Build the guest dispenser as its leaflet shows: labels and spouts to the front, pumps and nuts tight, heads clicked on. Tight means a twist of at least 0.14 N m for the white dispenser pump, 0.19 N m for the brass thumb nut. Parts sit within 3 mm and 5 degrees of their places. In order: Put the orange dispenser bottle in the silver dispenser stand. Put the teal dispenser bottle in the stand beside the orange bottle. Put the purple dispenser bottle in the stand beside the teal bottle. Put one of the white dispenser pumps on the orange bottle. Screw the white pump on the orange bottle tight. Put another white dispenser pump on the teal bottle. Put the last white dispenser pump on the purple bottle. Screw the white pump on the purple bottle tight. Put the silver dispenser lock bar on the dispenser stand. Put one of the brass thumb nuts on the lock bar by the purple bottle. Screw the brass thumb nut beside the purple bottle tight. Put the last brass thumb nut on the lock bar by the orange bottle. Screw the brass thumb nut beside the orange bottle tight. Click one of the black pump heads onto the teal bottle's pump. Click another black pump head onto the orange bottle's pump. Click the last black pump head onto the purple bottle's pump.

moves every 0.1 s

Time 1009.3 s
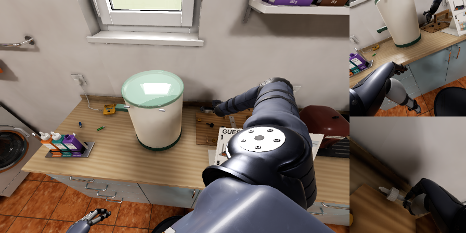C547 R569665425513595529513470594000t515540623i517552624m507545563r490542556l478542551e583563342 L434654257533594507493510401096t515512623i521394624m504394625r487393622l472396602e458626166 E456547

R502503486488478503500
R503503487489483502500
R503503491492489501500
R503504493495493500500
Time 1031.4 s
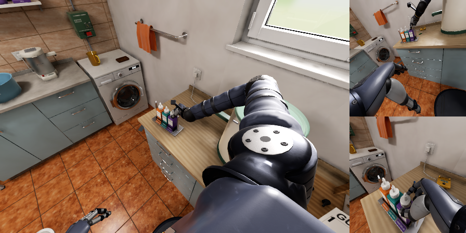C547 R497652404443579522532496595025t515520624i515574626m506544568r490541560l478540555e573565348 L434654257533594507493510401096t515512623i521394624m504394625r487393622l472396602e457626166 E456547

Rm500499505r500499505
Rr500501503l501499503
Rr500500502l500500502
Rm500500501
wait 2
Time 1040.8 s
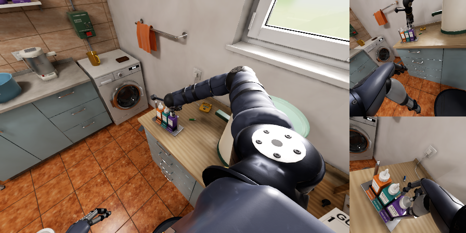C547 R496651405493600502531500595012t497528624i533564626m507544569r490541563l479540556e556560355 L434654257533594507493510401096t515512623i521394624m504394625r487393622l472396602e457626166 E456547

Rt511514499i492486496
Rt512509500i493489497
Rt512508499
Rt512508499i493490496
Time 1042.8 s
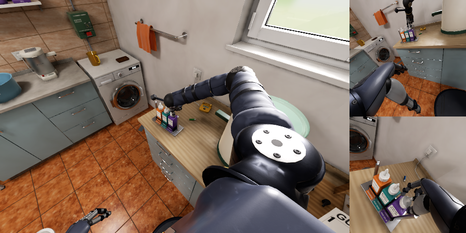C547 R496651405493600502531500595007t497531624i532560625m507544569r490541563l479540556e556561355 L434654257533594507493510401096t515512623i521394624m504394625r487393622l472396602e457626166 E456547

Rt511513499i492487496
Rt512508499i493490496
Ri493490496
Rt513508499i493490496
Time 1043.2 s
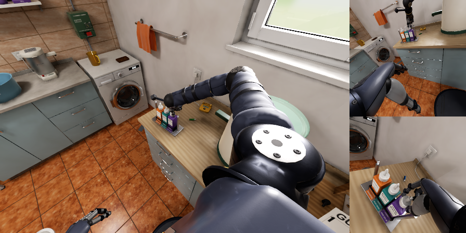C547 R496651405493600502531500595007t500531624i530560626m507544569r490541563l479540556e556561355 L434654257533594507493510401096t515512623i521394624m504394625r487393622l472396602e458626166 E456547

Rt513510498i492490496
Rt514511497i492490496
Rt514512496i493489495
Rt513514496i494488496
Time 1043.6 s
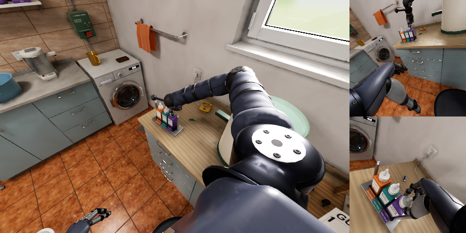C547 R496651405493600503531500595015t508525625i522565626m507544569r490541563l479540556e556561355 L434654257533594507493510401096t515512623i521394624m504394625r487393622l472396602e458626166 E456547

Rt511515496i495487496
hold
Rt502499499i498503500
Rt500496499i500505500
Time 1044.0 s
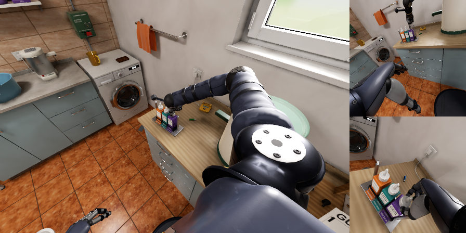C547 R496651405493600503531499595017t516523625i515567626m507544569r490541563l479540556e556561355 L434654257533594507493510401096t515512623i521394624m504394625r487393622l472396602e457626166 E456547

Rt497497499i502505500
Rt492499500i508502500
R500500500t485504500i513497500
Rt483508500i515493500
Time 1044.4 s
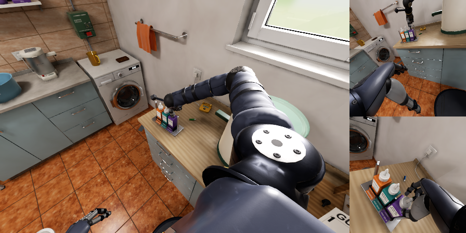C547 R496651405493600503531500595021t507521624i523570626m507544569r490541563l479540556e556561355 L434654257533594507493510401096t515512623i521394624m504394625r487393622l472396602e458626166 E456547

Rt489509500i511491500
Rt498510500i502490499
Rt507513499i494487497
Rt511514499i492486496
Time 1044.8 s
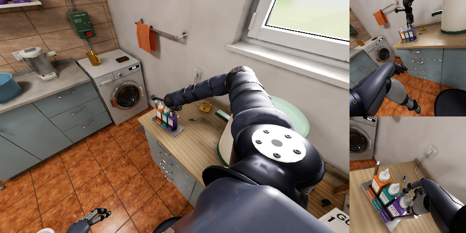C547 R496651405493600502531500595005t498531624i531559625m507544569r490541563l479540556e556561355 L434654257533594507493510401096t515512623i521394624m504394625r487393622l472396602e458626166 E456547

Rt512509500i493490497
Rt512508499
Rt513508499i493490496
Rt513509498i492490496
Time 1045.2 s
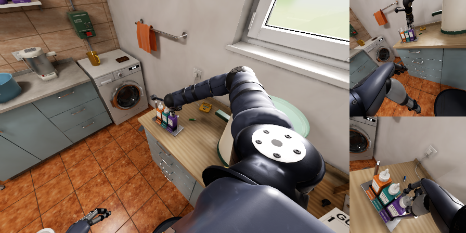C547 R496651405493600503531500595008t502529625i529561626m507544569r490541563l479540556e556561355 L434654257533594507493510401096t515512623i521394624m504394625r487393622l472396602e458626166 E456547

Rt514510497i492490495
Rt513512496i492490495
Rt513514496i494489495
Rt511515496i495488496
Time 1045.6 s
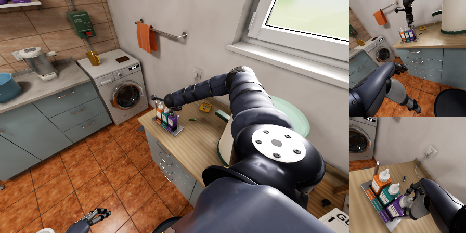C547 R496651405493600503531500595015t509525625i521565625m507544569r490541563l479540556e556561355 L434654257533594507493510401096t515512623i521394624m504394625r487393622l472396602e458626166 E456547

Rt509516496i497487496
Rt503500499i497502500
Rt500497499i498505500
Rt499496499i500505500
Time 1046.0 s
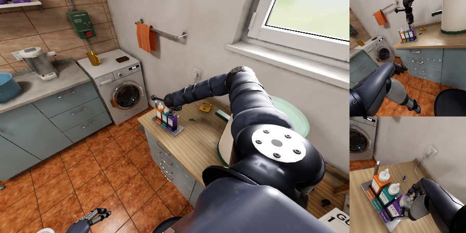C547 R496651405493600503531500595019t516523624i515569625m507544569r490541563l479540556e556561355 L434654257533594507493510401096t515512623i521394624m504394625r487393622l472396602e458626166 E456547

R500500499t495498500i505502500
Rt488501500i512498500
Rt483506500i515494500
Rt485509500i513492500
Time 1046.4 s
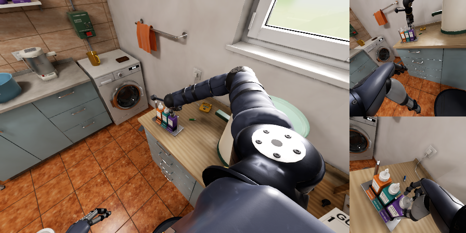C547 R496651405493600503531500595021t507521624i524570625m507544569r490541563l479540556e556561355 L434654257533594507493510401096t515512623i521394624m504394625r487393622l472396602e458626166 E456547

Rt494510500i505491499
R500500500t504512500i497489498
Rt511514499i492486497
Rt513509500
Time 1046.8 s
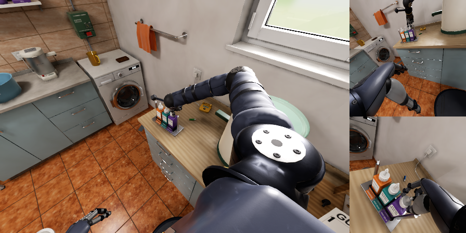C547 R496651405493600502531500595005t498532624i531560625m507544569r490541563l479540556e556561355 L434654257533594507493510401096t515512623i521394624m504394625r487393622l472396602e458626166 E456547

Ri493490497
Rt512508499i493490496
Rt512509498i492490496
Rt513510497i492490495
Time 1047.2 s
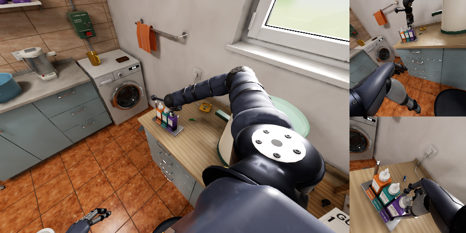C547 R496651405493600502531500595010t502528625i528562626m507544569r490541563l479540556e556561355 L434654257533594507493510401096t515512623i521394624m504394625r487393622l472396602e457626166 E456547

Rt514511496i493490495
Rt513513496i493489495
Rt512515496
Rt510516496i496488496
